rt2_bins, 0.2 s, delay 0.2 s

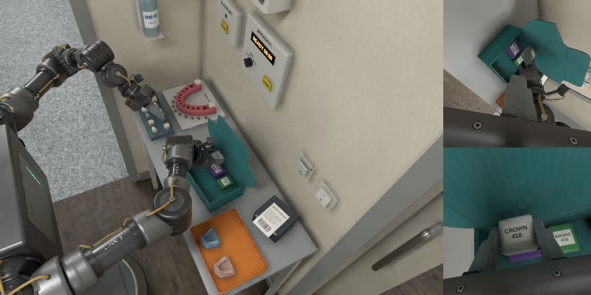R 704 74 107, 74 7 -67, 10 -100 0, 45. L 552 239 250, 54 -47 -69, 52 -45 72, 0. Base. Camera 354 -543 1122, 31 51 -80, 89 -45 5

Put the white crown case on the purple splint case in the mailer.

0 129 129 122 128 128 128 164 128 128 128 128 128 128 255 128 128 128
